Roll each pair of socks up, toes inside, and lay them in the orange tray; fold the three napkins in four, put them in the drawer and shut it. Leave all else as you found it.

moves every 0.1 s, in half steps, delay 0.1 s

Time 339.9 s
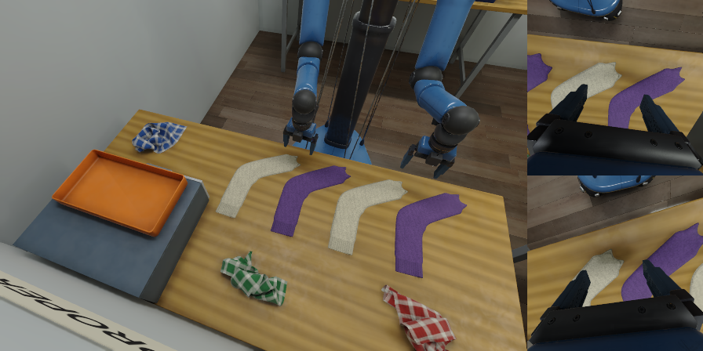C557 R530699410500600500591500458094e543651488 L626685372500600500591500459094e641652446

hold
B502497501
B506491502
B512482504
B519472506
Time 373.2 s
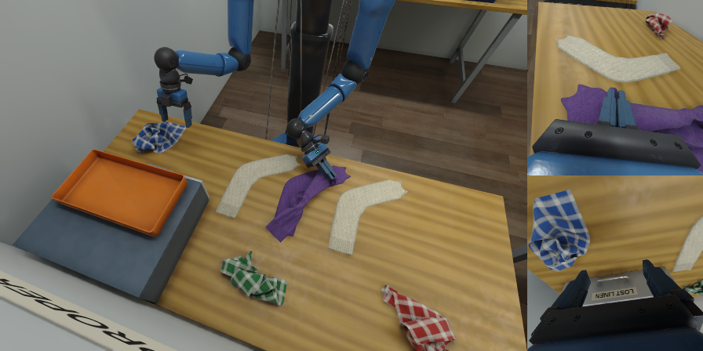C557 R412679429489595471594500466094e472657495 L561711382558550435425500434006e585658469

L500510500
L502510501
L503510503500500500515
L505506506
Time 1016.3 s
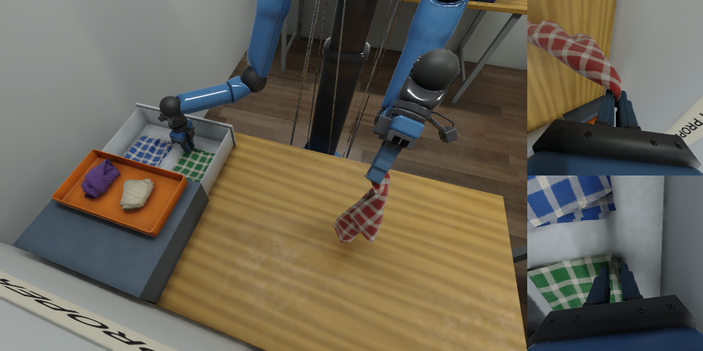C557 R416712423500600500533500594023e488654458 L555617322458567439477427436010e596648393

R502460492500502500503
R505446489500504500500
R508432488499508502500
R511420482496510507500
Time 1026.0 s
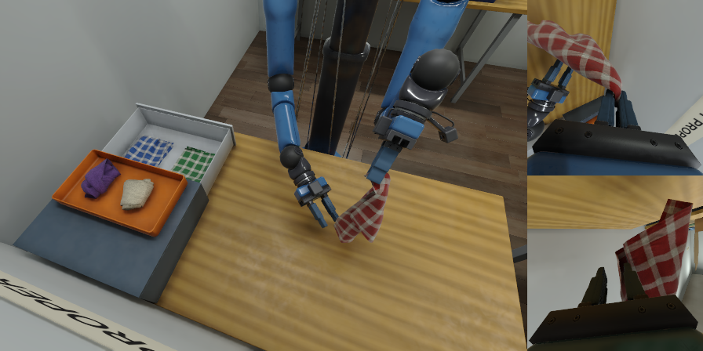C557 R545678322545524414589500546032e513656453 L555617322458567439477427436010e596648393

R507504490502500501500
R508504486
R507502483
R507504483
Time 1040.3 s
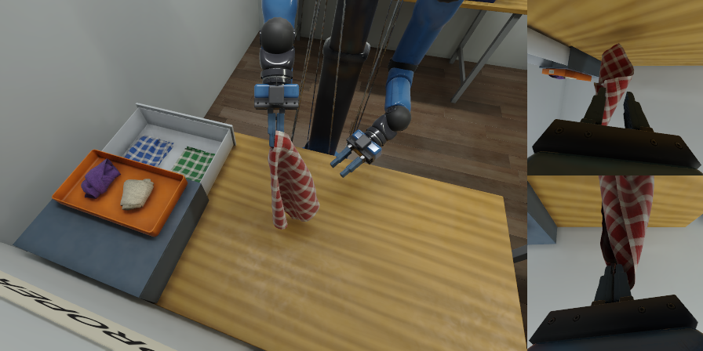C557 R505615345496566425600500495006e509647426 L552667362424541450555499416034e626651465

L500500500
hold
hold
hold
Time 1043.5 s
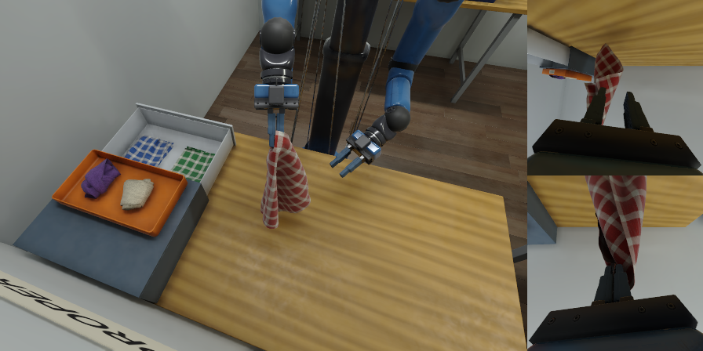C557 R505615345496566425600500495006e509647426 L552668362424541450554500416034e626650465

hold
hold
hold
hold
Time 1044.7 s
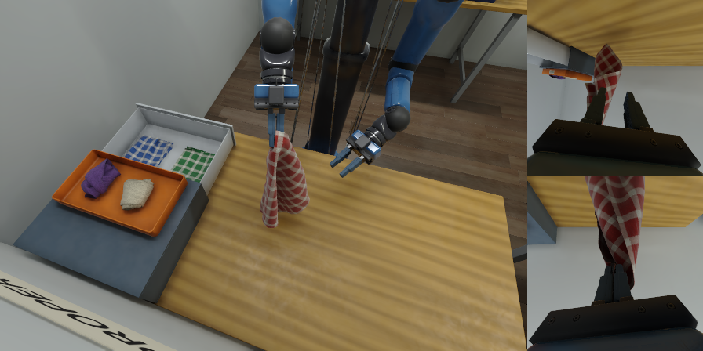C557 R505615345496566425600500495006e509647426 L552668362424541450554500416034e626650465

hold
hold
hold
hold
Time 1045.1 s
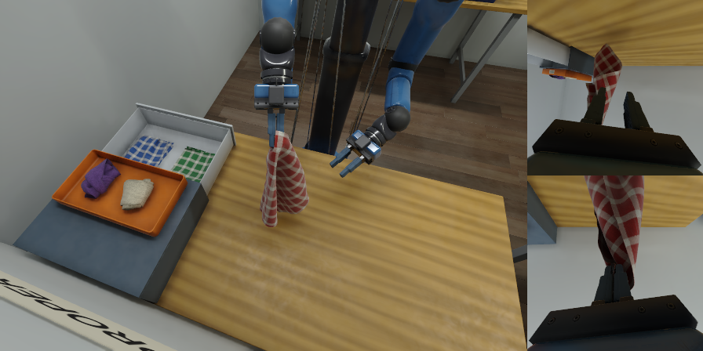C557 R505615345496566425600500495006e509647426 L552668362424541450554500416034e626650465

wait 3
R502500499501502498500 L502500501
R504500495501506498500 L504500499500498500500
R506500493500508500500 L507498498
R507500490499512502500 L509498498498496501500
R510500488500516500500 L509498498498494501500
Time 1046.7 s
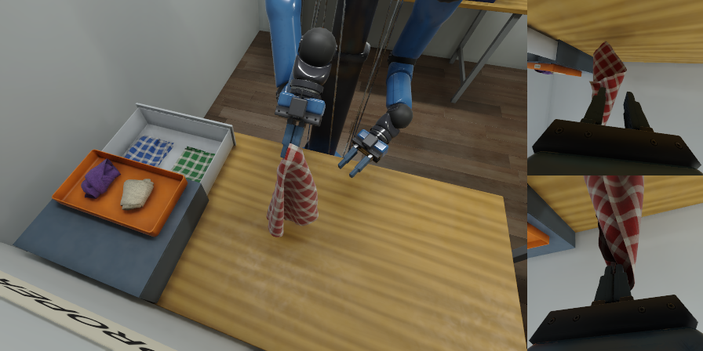C557 R512615336471566431592500461006e521643420 L559667360429537440564499423034e626648471

R516500482498524499500 L514496496499492502500
R516502480498524499500 L513496491499492502500
R514500479500524500500 L510498488497492503500
R514500479500524500500 L506498487497492503500
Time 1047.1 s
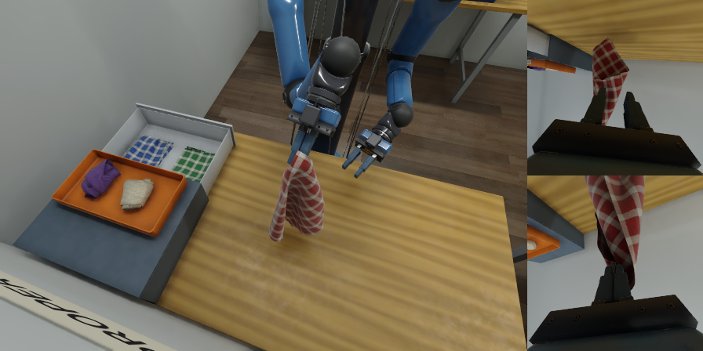C557 R515616331459566437584499445006e526640417 L562666359432535436568499427034e626647473

R516500480500524500500 L502496486498492501500
R516500480500522500500 L501496484498492501500
R516500482500522500500 L499496481498494501500
R516500480500524500500 L496496478499494502500
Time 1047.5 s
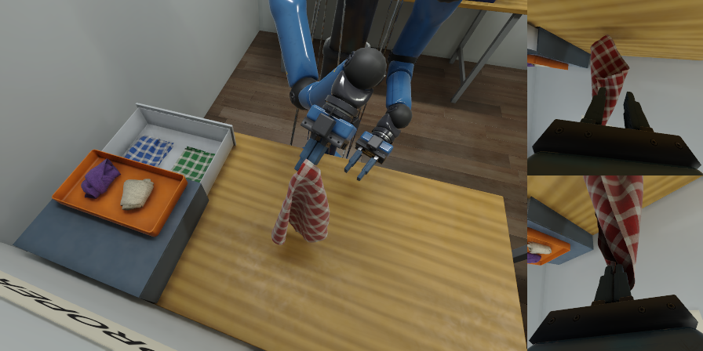C557 R518616327448566445572500431006e531635412 L563666356435533431573499431034e627647472

R514500479500524500500 L495496476499492502500
R514500479500522500500 L495496476497492503500
R516502480498522499500 L495496476497492503500
R516502482498522501500 L495494476498492501500
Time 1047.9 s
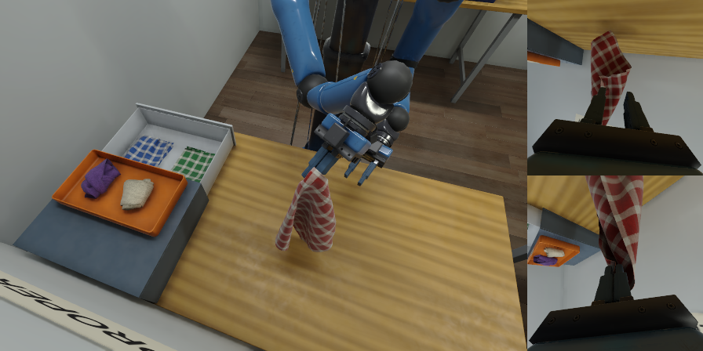C557 R522616322439566456559500419006e536628406 L562665350438531427576499435034e627649468

R516500482495520503500 L492496477498494501500
R516498480495520503500 L492496477499494502500
R516500480496518501500 L494494477499492502500
R514500481496516501500 L496496478498492501500
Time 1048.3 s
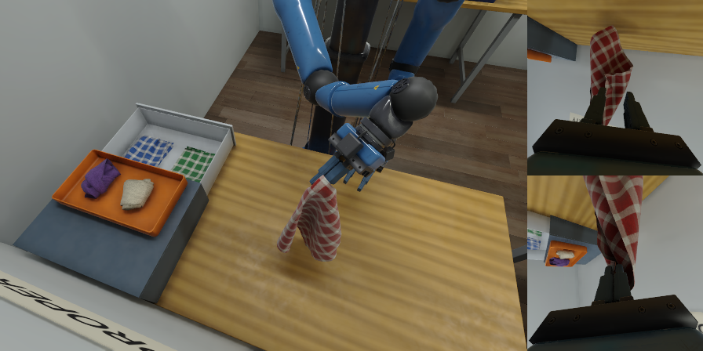C557 R525616318431563464545498411006e540621402 L560664345442529424579499439034e627651463

R511500484496514501500 L495496480498494501500
R510500488496512501500 L496496484499496502500
R509500492498510501500 L497496489499496502500
R506500493498508501500 L498498493
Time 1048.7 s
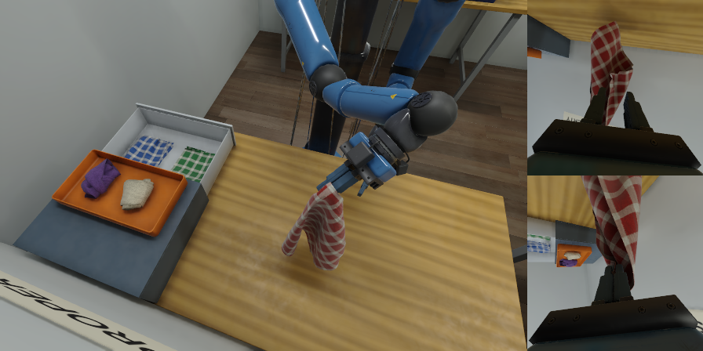C557 R528617314427562471534496406006e542614398 L559663341445527421582500443034e626652459

R504498495 L497498495
R503500497500502500500 L499500496
hold
hold
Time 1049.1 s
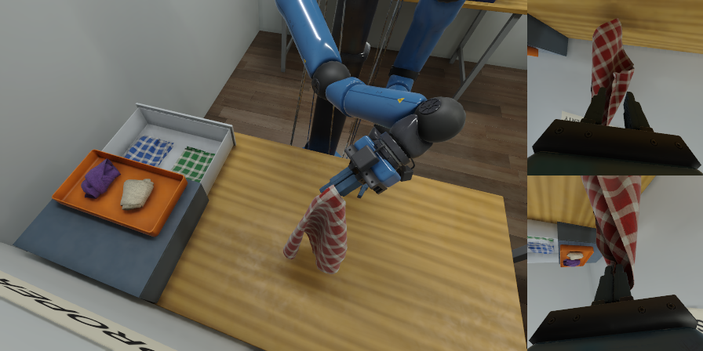C557 R529617313426561473531495405006e543611397 L559663339446527420583500444034e626653457

hold
hold
hold
hold
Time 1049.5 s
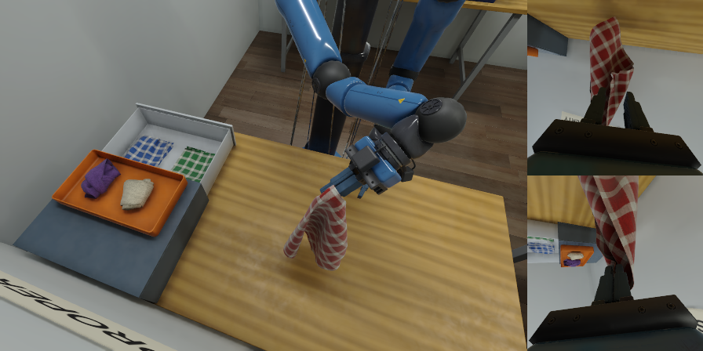C557 R529617313426561473530495405006e544611397 L559663339446527420583500444034e626653457

hold
hold
hold
hold
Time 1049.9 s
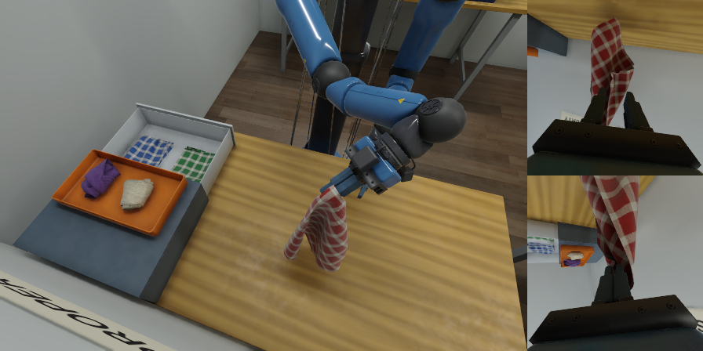C557 R529617313426561473530495405006e544611397 L559663339446527420583500444034e626653458

hold
hold
hold
hold
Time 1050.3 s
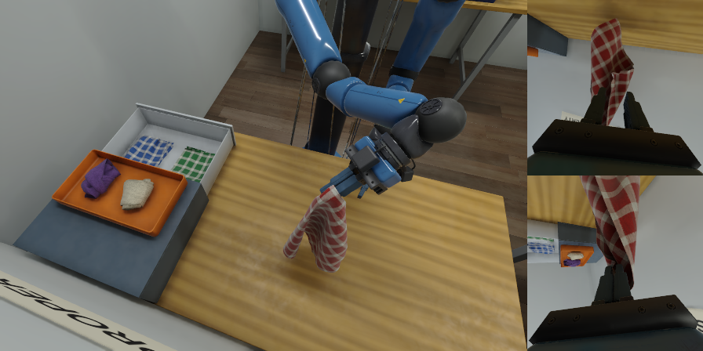C557 R529617313426561473530495405006e544611397 L559663339446527420583500444034e626653458

hold
hold
hold
hold
hold
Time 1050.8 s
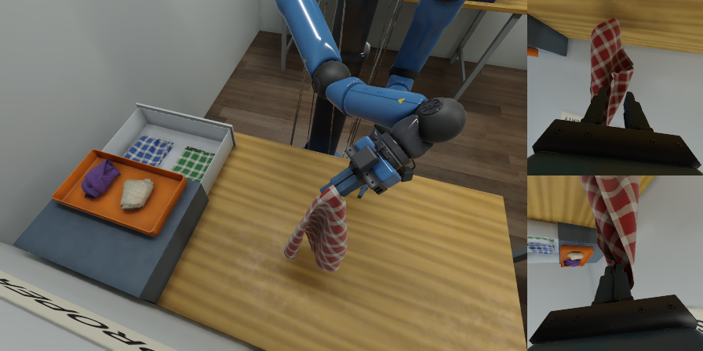C557 R529617313426561473530495405006e544611397 L559663339446527420583500444034e626653458

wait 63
L497500497498496501500
L493502494498494501503
L487506488498490501500
L482506482498486501500
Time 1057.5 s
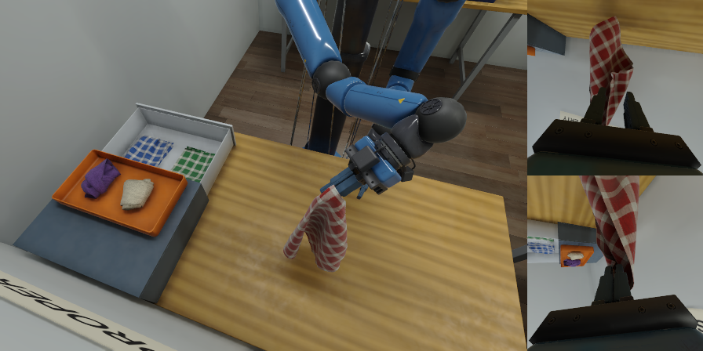C557 R529617313426561473530495405006e544611397 L558663338448526419584500446034e626653457

L476508481498484501500
L475510478496482501500
L474510474495480503500
L474510474495480503503
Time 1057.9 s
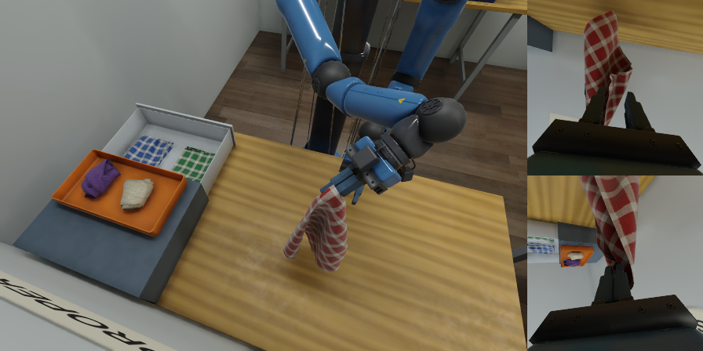C557 R529617313426561473530495405006e544611397 L553665334457523412590499456037e626655449

L475508472495482503500
L477508471496486501500
L480508467498490501500
L485506466
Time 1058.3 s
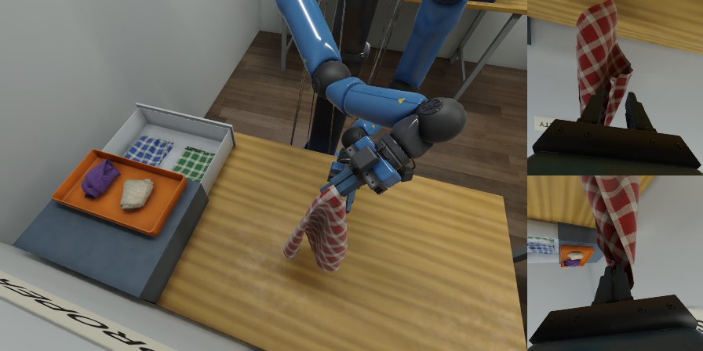C557 R529617313426561473530495405006e544611397 L548668328469519407595499468040e621657440

L488506463
L488508463
L489506466
L490506470
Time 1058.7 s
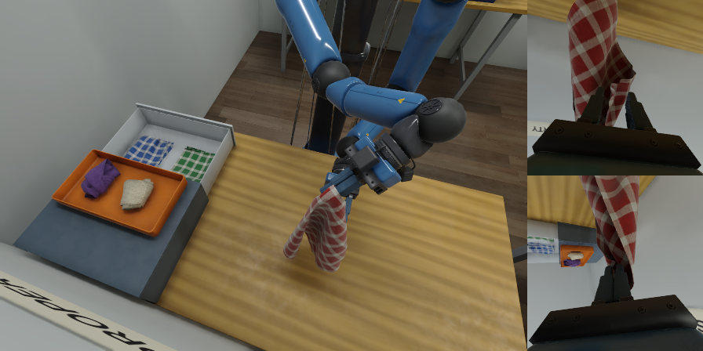C557 R529617313426561473530495405006e544611397 L545669320471518406595500470040e615658434

L492504479
L495502488
L499500496
hold
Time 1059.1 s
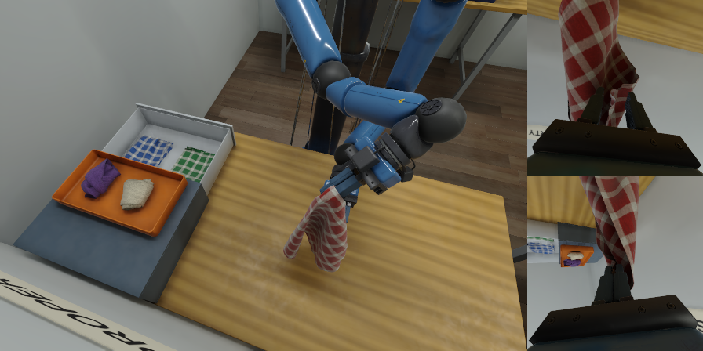C557 R529617313426561473530495405006e544611397 L543670314471519406595500470040e612658430

hold
hold
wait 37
L498500501500498500494
hold
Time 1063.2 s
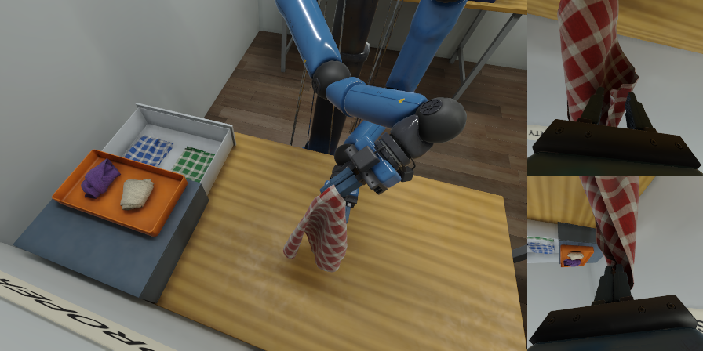C557 R529617313426561473530495405006e544611397 L543670314471519406595500470040e612658430

L498498501500500500500
hold
L498500501
L498500501500500500494
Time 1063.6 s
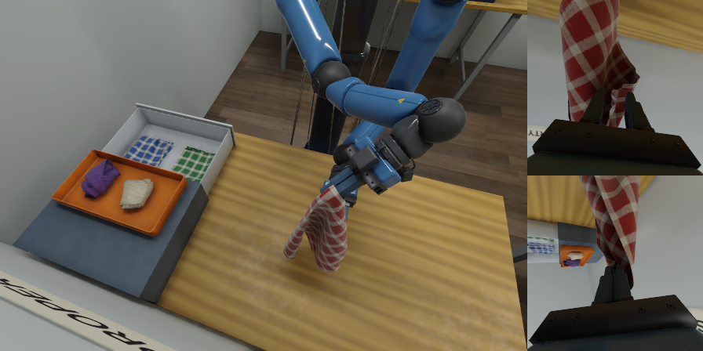C557 R529617313426561473530495405006e544611397 L542670315471519406596500471034e612658430

hold
L498498501500500500494
hold
L500500500500500500494
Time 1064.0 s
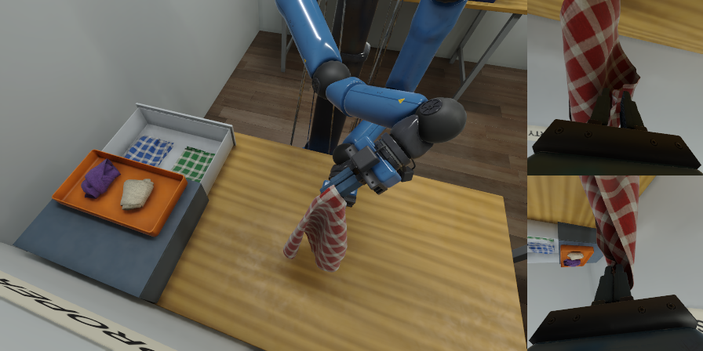C557 R529617313426561473530495405006e544611397 L542670315471519406596500471022e612658430

hold
L500500500500500500494
hold
L500498500500500500497
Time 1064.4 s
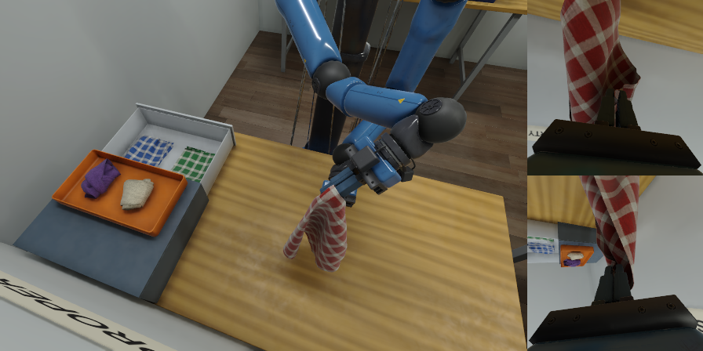C557 R529617313426561473530495405006e544611397 L542670315471519406596500471010e612658430

hold
L500500500500500500497
hold
hold
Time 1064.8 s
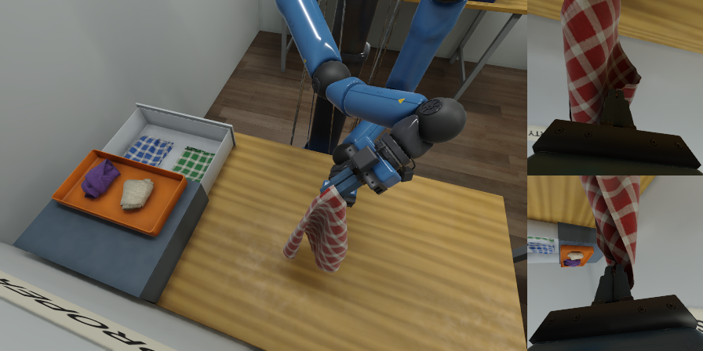C557 R529617313426561473530495405006e544611397 L542670315471519406596500471002e612658430

hold
hold
L499498502500500500504
hold
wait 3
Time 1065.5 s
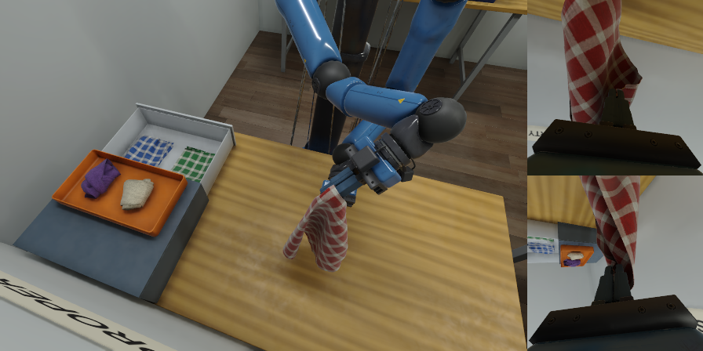C557 R529617313426561473530495405006e544611397 L542670315471519406596500471002e612658430

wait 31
R499498502500498500500 L501498502
R497498503502496501500 L501498504500502500500
R494500505504492501500 L502496507502504499500
R492500506505486504500 L504492509505506497500
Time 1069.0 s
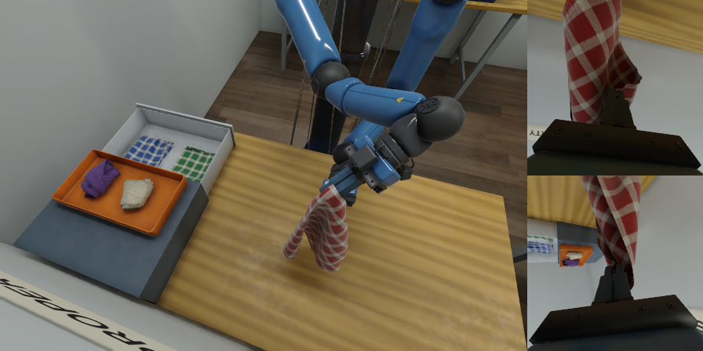C557 R529617313426561472533496406006e543612397 L542670315470519406595500470002e612658430

R489502509507480504500 L504488514505506497500
R488500513507476504500 L505486518505508497500
R485500515509474505500 L505486520507510498500
R485502515511472505500 L505484520507510496500
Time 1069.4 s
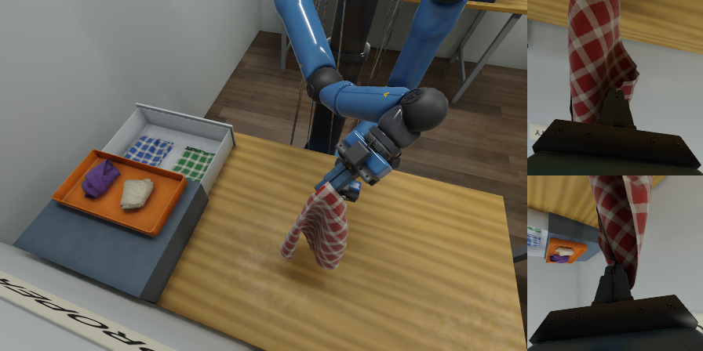C557 R526617315430561463548502412006e541619401 L543668318466524409593499465002e614658433

R484502512511470505500 L505482520507510496500
R484502512511470505500 L507484521507512496500
R485502515511470505500 L507484521507512496500
R485502515511470505500 L506484523507512496500
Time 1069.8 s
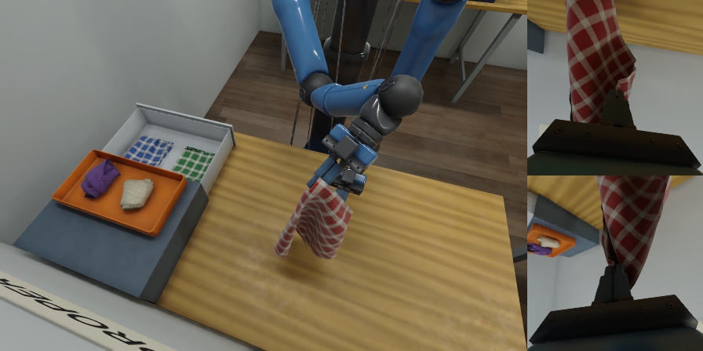C557 R523617318437562453566511426006e537627406 L544664323459530414590499457002e616658436

R483500514511470505500 L506484523507510496500
R484500512511470505500 L504484522507510496500
R486502513511470505500 L505484520507512496500
R483502514511472505500 L505484520507512496500
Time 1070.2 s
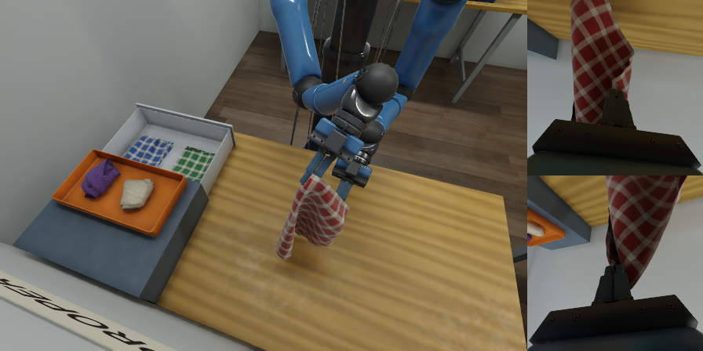C557 R520618321446564445581520444006e533632410 L545661328453536419586499449002e618657438

R483502514511472505500 L505484520507510496500
R483502514511470505500 L506484523507510496500
R486504513510470507500 L506484523507512496500
R486504513512472510500 L504484524507512496500
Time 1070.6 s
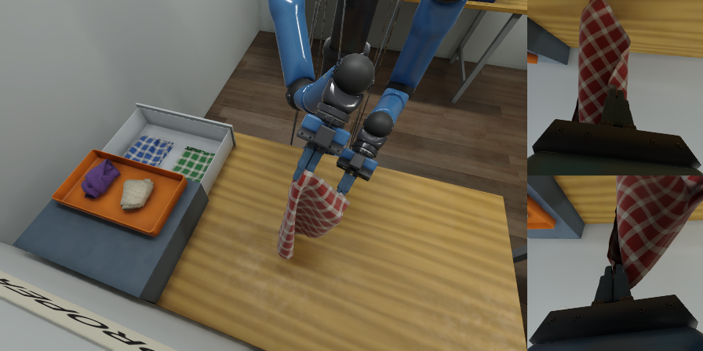C557 R516618324457567439590527466006e528636413 L547657333448542426582499442002e618657440

R486504513511474512500 L503484526508514494500
R486504513511474513500 L503484526506514493500
R486506513511474513500 L503484526506514493500
R485506515510474515500 L503486526506514493500
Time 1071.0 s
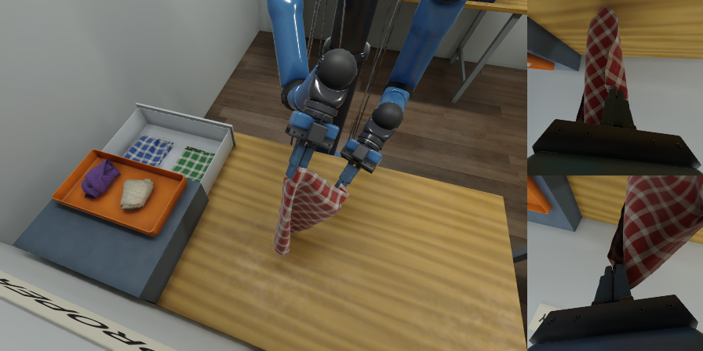C557 R513620327463568437592538487006e524639415 L547654338443548434575499434002e618657440

R485504515512474516500 L503484526506514493500
R488504513512474516500 L501484527506512493500
R486504513510474515500 L501484527507512491500
R486506513510474517500 L503486526507514491500
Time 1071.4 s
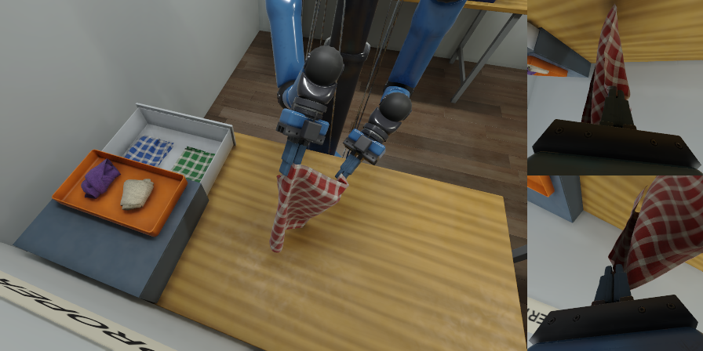C557 R510621330468569436587549509006e521641418 L548651344439554442569498427002e617657440

R486506513510474517500 L503484526508514494500
R486506513510474515500 L503484526508514494500
R488506513512474516500 L502486528507514491500
R488506513510476515500 L501486525506514493500
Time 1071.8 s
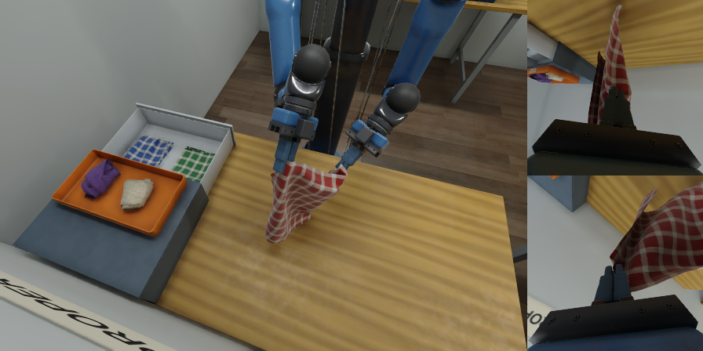C557 R507622332472571435576558530006e518643420 L549647350437561451560499420002e616658437

R491502508505486510500 L500490515
L501496504501502498500
hold
hold
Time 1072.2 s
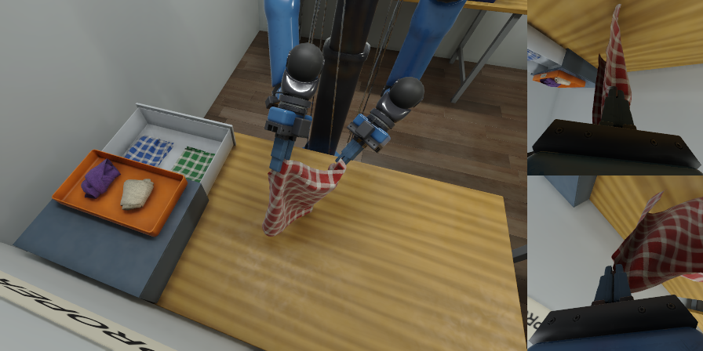C557 R505623334473571435570561538006e517644421 L549646353436563456556499417002e614658435

hold
R494502505505490506500 L499496510505506497500
R488506511509480513500 L500490523511512497500
R486508513510478515500 L499488527514516496500
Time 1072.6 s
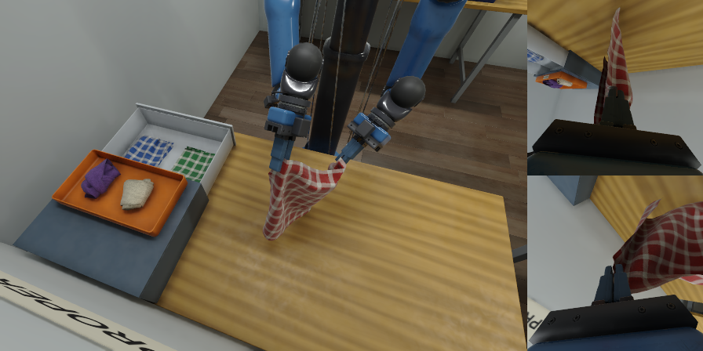C557 R505623334475572435566562543006e516644421 L549645354436565459554500416002e614658434

R488508511511478513500 L497490526516516496500
R489510509511480513500 L495490526517512499500
R489510509511482513500 L493494525517508499500
R491510510511484513500 L493494525518506497500
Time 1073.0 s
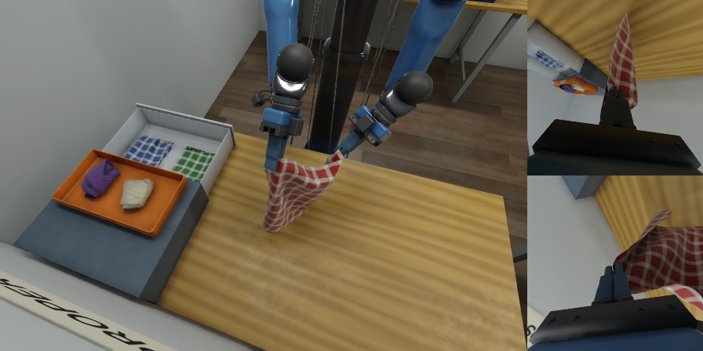C557 R502625337477574437551564557006e514645422 L548643360434570474546510412002e611658427

R491510510511484513500 L493494525518506497500
R489512509509484513500 L492494527515506500500
R490512507509484513500 L490494526513504506500
R489510509509484513500 L493494525512504508500
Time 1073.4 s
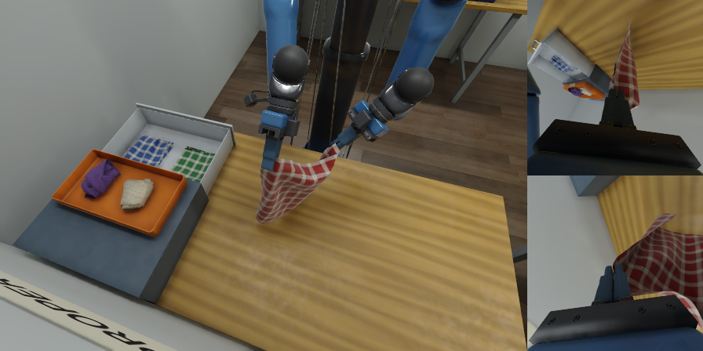C557 R500628339477577440536564568006e513645423 L546642365433573485542520412002e609658423

R489508509506484514500 L493494525514506508500
R491510508506484514500 L493494525514504508500
R491510508509484513500 L493496525512504508500
R489512509509482513500 L491496524512504508500
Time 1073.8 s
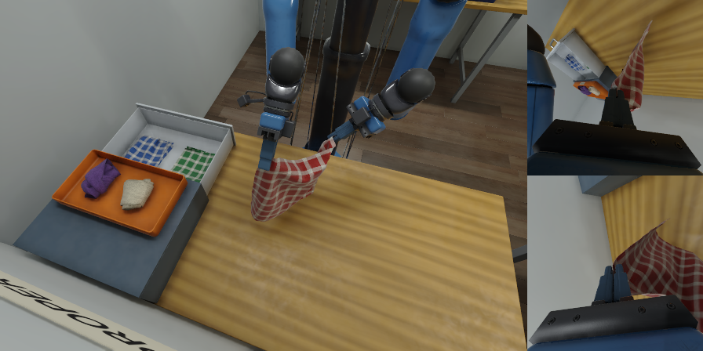C557 R498630340476578442521563575006e512646425 L544641371429570494538531413002e609658424

R489512509508482515500 L491496524513504506500
R490512507508482515500 L489498524511502505500
R490510507508482515500 L488500526512502503500
R491512508510482515500 L488500526512502501500
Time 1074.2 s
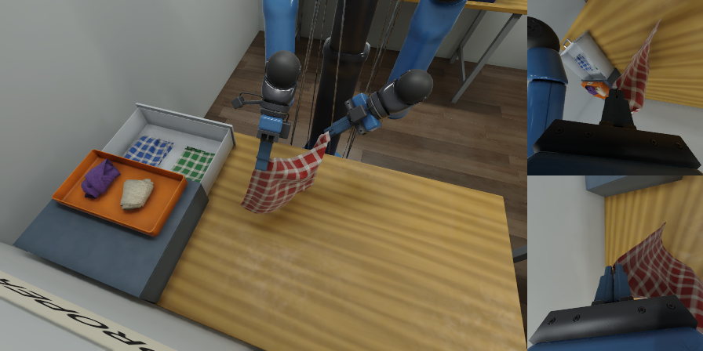C557 R495633342475579443503559581006e511647427 L542640376426567502535540415002e610658425

R491514508510480515500 L488502526510502501500
R490514507511480513500 L487502525509502498500
R490514507513480514500 L485502525509502498500
R489514509512480516500 L485502523509500498500
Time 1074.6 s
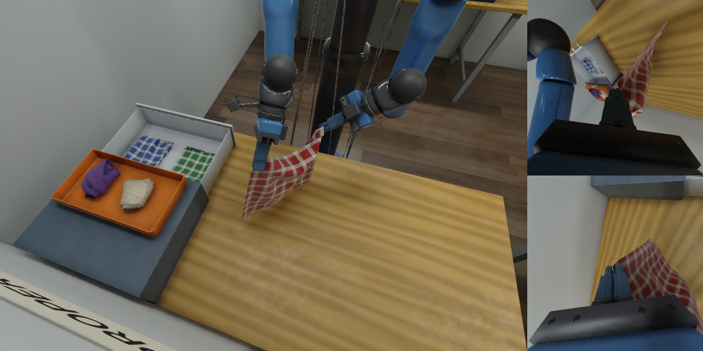C557 R493636344475580446485552584006e510648429 L539641382426567508534547418002e610658426

R489514509512480516500 L487504523509500498500
R490514507510480515500 L487502525509500498500
R491514508512480516500 L487502525509500496500
R491512508512480516500 L487502523507500496500
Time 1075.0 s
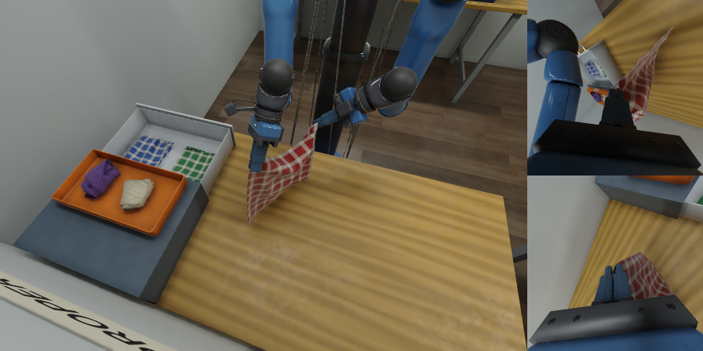C557 R491639345473582449466541584006e510649430 L536642387427567512534552422002e610658427

R492512506511482513500 L488502519505500497500
R493510504507486510500 L491502516504500499500
R494506505506490508500 L494502513504500499500
R497504503505494506500 L495500509
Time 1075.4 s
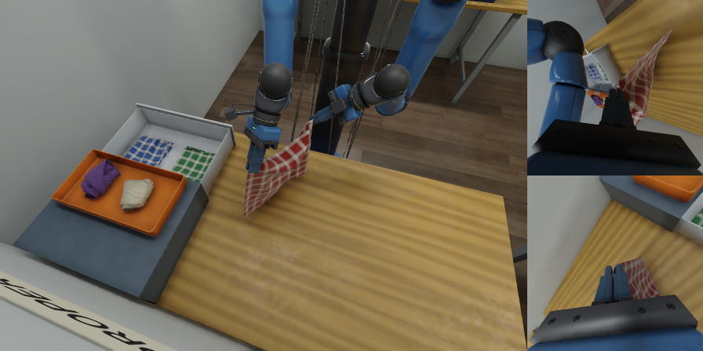C557 R489642347471583452452531582006e510649431 L534642391429568515536554424002e610658428

R498502501503496503500 L496500505502500499500
R500500500501498502500
hold
hold
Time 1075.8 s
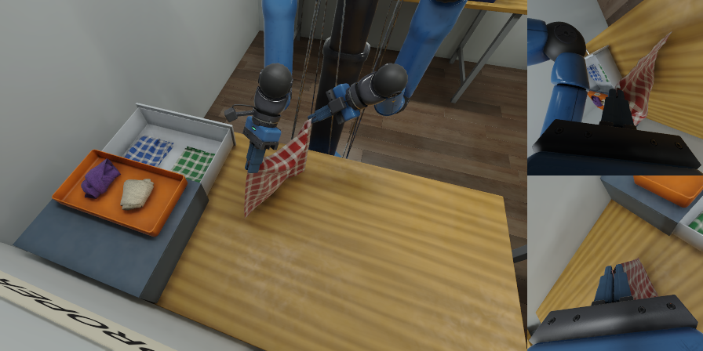C557 R489642347471583453449528581006e510649431 L533642392429569516536555425002e610658427

hold
hold
hold
hold
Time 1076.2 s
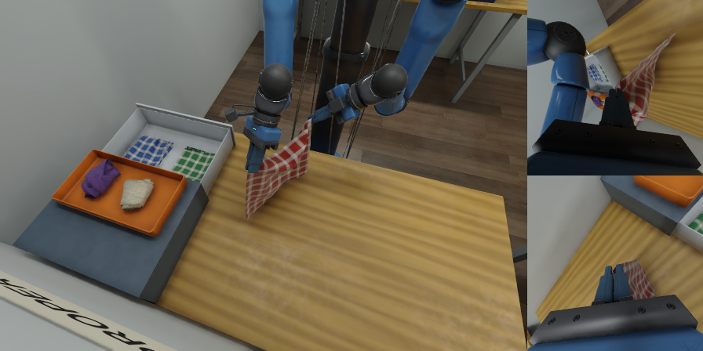C557 R489642347470583453449528581006e510649431 L533642392429569516536555425002e610658427

hold
hold
hold
hold
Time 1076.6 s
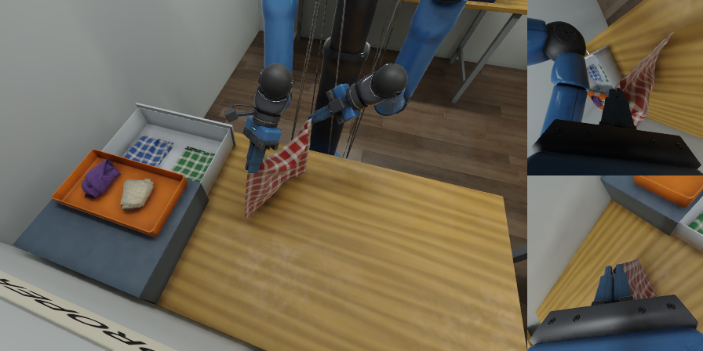C557 R489642347471583453449528581006e510649431 L533642392429569516536555425002e610658427

hold
hold
hold
hold
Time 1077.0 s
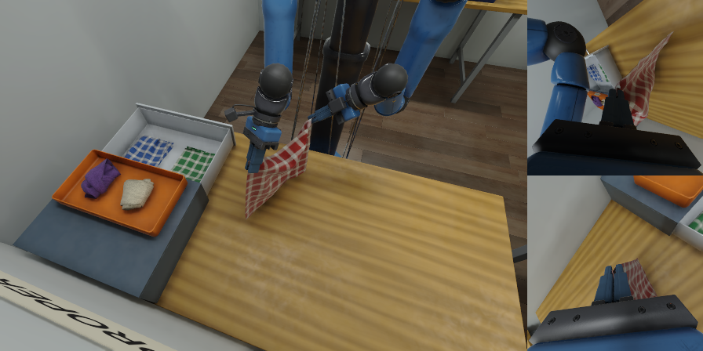C557 R489642347471583453449528581006e510649431 L533642392429569516536555425002e610658427

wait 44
R500500500 L502500501
R501502498 L504502501
R502506494502500499500 L506504502499500498500
R502508492504500499500 L508508500
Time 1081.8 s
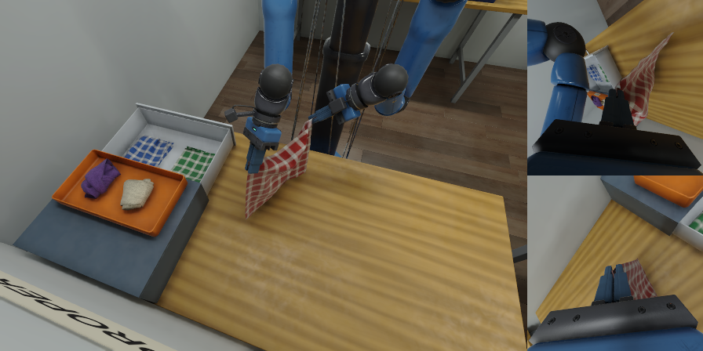C557 R489643346471583453449528581006e510649431 L534643392429569516536555424002e610658428

R501510488505500497500 L511510497
R504512487505500497500 L516512496
R506512485507500498500 L516512494499500498500
R511512482506500500500 L517512492
